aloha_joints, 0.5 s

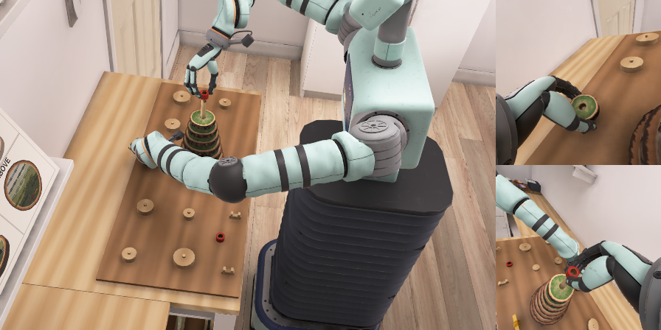R joints 95 51 -64 112 100 -71 83, 455 27 292, -18 29 -94, 86 51 -1, 18, tips 13 24 104, 20 54 105, 5 55 105. L joints 81 37 -91 67 115 -28 19, 598 26 36, -20 -35 -91, -87 50 0, 53, tips 13 -7 105, 18 -72 106, 3 -73 105. Torso joints 242. Base. Camera 347 1019 1083, -2 -69 -72, -99 -8 10
[1.413, 0.640, -1.582, 1.173, 2.011, -0.484, 0.326, 0.66, 0.013, -0.007, 0.105, 0.018, -0.072, 0.106, 0.003, -0.073, 0.105, 1.662, 0.885, -1.123, 1.960, 1.739, -1.246, 1.454, 0.22, 0.013, 0.024, 0.104, 0.020, 0.054, 0.105, 0.005, 0.055, 0.105, 0.242, 0.000, 0.000, 0.000]

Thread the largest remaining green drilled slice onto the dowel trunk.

[1.415, 0.641, -1.585, 1.175, 2.009, -0.481, 0.330, 0.45, 0.013, -0.010, 0.105, 0.018, -0.070, 0.106, 0.003, -0.070, 0.105, 1.588, 0.868, -1.151, 1.985, 1.627, -1.204, 1.465, 0.17, 0.013, 0.027, 0.103, 0.019, 0.052, 0.104, 0.005, 0.054, 0.104, 0.242, 0.000, 0.000, 0.000]
